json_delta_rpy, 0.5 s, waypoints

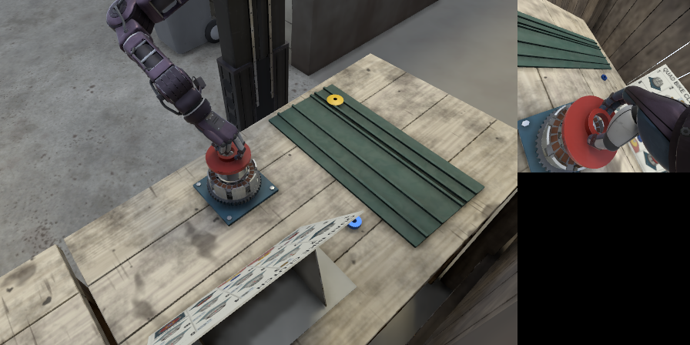R 322 -415 158, 0 -1 -100, 89 46 0, 42, tips 13 11 104, 20 66 105, 4 66 105, -9 36 47, -18 35 43. Base. Camera 842 -694 792, -51 36 -78, 63 78 -5

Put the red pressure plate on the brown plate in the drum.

{"arm": {"position": {"x": 1.0, "y": 2.4, "z": -2.7}, "rotation": {"roll": 0.2, "pitch": -0.3, "yaw": 0.9}, "grip": 0.34, "thumb": {"thumb_x": 1.0, "thumb_y": 31.0, "thumb_z": -9.0}, "index": {"index_x": -1.4, "index_y": -14.8, "index_z": -3.0}, "middle": {"middle_x": 0.1, "middle_y": -15.5, "middle_z": -4.8}, "ring": {"ring_x": -0.2, "ring_y": 0.1, "ring_z": -0.3}, "little": {"little_x": 0.4, "little_y": 0.1, "little_z": 0.1}}, "base": {"forward": 0.1, "left": 0.0, "turn_left": 0.0}}
